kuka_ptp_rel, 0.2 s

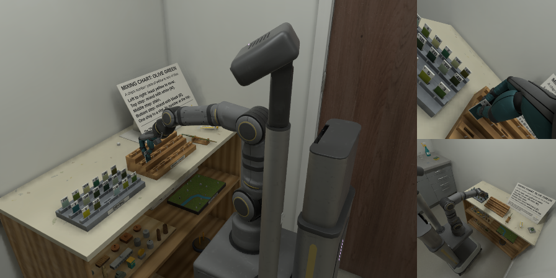R joints 18 -9 12 114 11 31 -13, 491 -12 910, 12 0 -99, 99 0 12, 0, tips 13 36 104, 17 44 105, 4 44 105. Torso joints 348. Base. Camera -280 794 1535, 47 -75 -46, -86 -51 -3

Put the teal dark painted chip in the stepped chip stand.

PTP_REL {A1 -0.11, A2 0.87, A3 -2.52, A4 1.12, A5 3.35, A6 -1.36, A7 -5.19}
